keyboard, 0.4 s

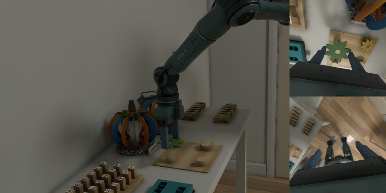R 601 112 1470, 0 100 0, 89 0 46, 110. L 47 440 1029, 0 100 0, 48 0 88, 71. Base. Camera 518, -2 27 96, 100 8 0

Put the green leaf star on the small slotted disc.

L> a3 r63 w61 x3
